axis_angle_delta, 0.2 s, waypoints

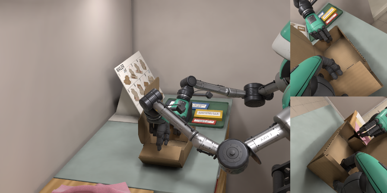R 556 -109 43, 19 7 -98, -3 100 6, 3, tips 15 41 122, 22 59 124, 6 59 123, -10 44 56, -22 42 51. L 567 141 93, 1 7 -100, 3 100 7, 41, tips 15 -18 124, 24 -74 124, 6 -73 124, -10 -40 66, -21 -39 59. Base. Camera 232 1517 736, 26 -91 -31, -96 -27 -1

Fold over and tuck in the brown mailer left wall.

right position: 0.0 0.0 -1.0; rotation: -0.13 0.99 0.03 0.8; gripper: 0.0; thumb: 0.2 2.7 -1.4; index: -0.2 -1.4 -0.6; middle: 0.0 -1.2 -0.6; ring: 0.0 -0.1 0.0; little: 0.1 -0.1 0.1
left position: 0.2 0.5 -2.0; rotation: 0.92 0.38 0.06 2.3; gripper: 4.4; thumb: 0.0 0.0 0.0; index: -0.1 -0.2 0.2; middle: 0.1 -0.5 0.3; ring: 0.0 0.0 0.0; little: 0.1 0.0 0.0
base: 0.0 0.0 0.0
